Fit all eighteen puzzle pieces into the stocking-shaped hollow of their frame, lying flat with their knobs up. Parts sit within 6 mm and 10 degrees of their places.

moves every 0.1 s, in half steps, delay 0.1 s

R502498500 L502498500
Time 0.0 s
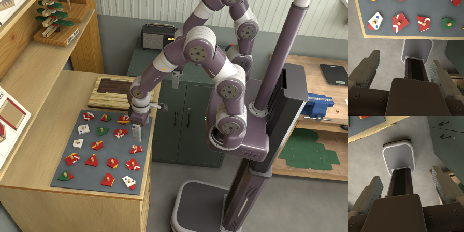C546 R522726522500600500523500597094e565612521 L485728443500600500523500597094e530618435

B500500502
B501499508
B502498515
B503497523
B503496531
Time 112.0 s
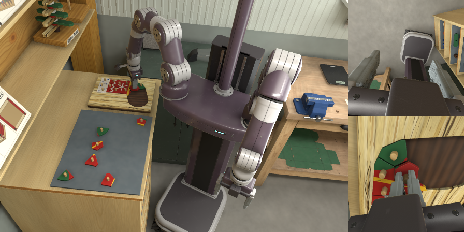C546 R466776565500600500536500407011e484656539 L568727371500600500411500545094e586617412

R502504500
R502506498
R500508500
R496506504
R496504504
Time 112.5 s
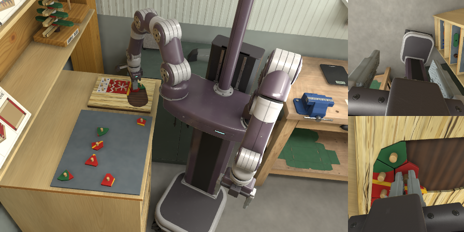C546 R466778565500600500536500407011e484657540 L568727371500600500411500545094e586617412

hold
R500500500
hold
hold
R500502500500500500514
hold
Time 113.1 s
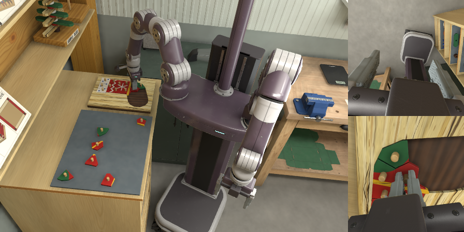C546 R465779566500600500536500407011e483658540 L568727371500600500411500545094e586617412

R502500500
hold
R502486498
R502468496
R505456484500498500500
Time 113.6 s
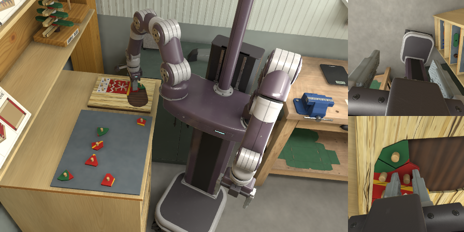C546 R465777566500600500536500407025e484655539 L568727371500600500411500545094e586617412

R512456461500496500500
R519466429500492500500
R527482397500486500500
R532494379498484500500
R534498371498484500500
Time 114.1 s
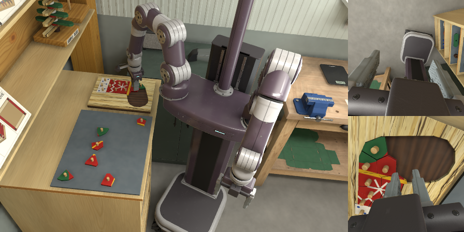C546 R470769548500600501544501410025e486644527 L568727371500600500411500545094e586617412

R534500371498484500500
R534500371498484500500e506488424 Le500498500
R532500379498486498500e493492432 Le500498498
R529502395498486498500e468496448 Le498500498
R522506421498490498500e472504455
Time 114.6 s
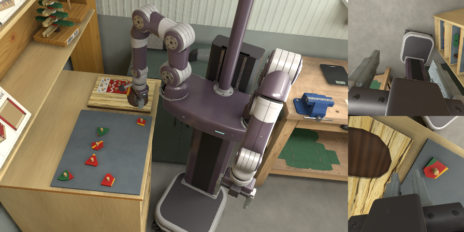C546 R479769514500600501556501417025e482641511 L568728371500600500411500545094e586617412

R511510444498494502500e482510463
R510510466498496502500e485512481
Re494506494
R502500498
hold
